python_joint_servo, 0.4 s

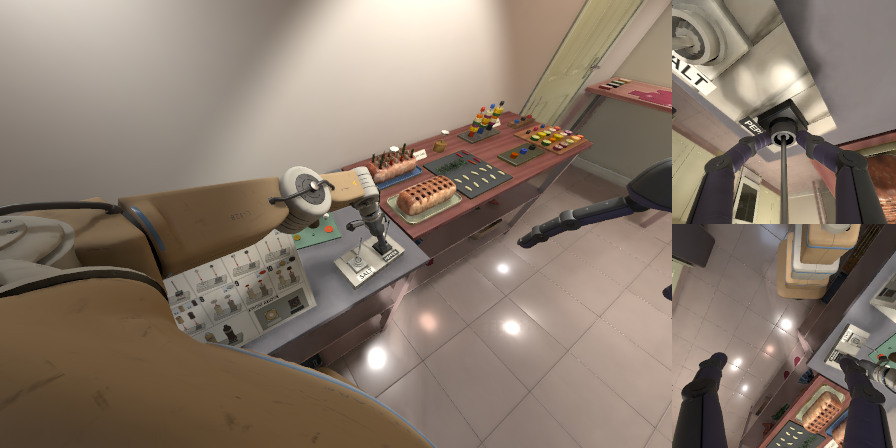R joints 136 15 -109 92 -84 43 72, 375 -167 438, 0 0 -100, 0 100 0, 126, tips 0 -74 146, 0 74 147. L joints 73 -4 -128 18 -34 32 -5, 569 134 64, 22 -30 -93, 80 60 0, 26, tips 0 21 146, 0 -21 146. Torso joints 670. Base. Head 30 48. Camera 85 39 678, 58 33 -75, 50 -87 0
right.servo_j([2.365, 0.259, -1.897, 1.610, -1.462, 0.754, 1.263])
right.gripper.move(0.126)
right.move_thumb(0.000, -0.074, 0.146)
right.move_index(0.000, 0.074, 0.147)
left.servo_j([1.266, -0.066, -2.242, 0.311, -0.585, 0.556, -0.094])
left.gripper.move(0.026)
left.move_thumb(0.000, 0.021, 0.146)
left.move_index(0.000, -0.021, 0.146)
torso.move(0.670)
base.move(0.000, 0.000, 0.000)
head.move(0.524, 0.839)

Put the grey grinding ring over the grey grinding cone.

left.servo_j([1.342, 0.077, -1.992, 0.561, -0.743, 0.338, -0.231])
left.gripper.move(0.033)
left.move_thumb(0.000, 0.026, 0.146)
left.move_index(0.000, -0.024, 0.146)
